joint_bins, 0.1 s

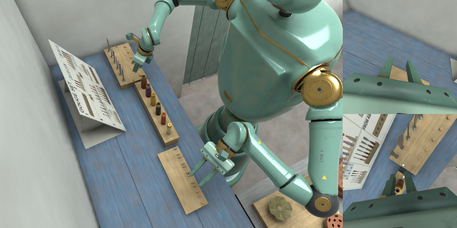R joints 38 61 -48 122 81 -112 -48, 420 -341 912, 26 -20 -95, -72 -70 -5, 24. L joints 45 55 -72 138 37 -113 -54, 438 246 964, 78 19 -60, 24 -97 1, 36. Torso joints 361. Base. Camera 687 425 1814, -28 -45 -85, -89 45 6

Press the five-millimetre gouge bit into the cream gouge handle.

130 129 131 118 136 130 130 54 128 128 128 128 128 128 128 83 128 128 128 128
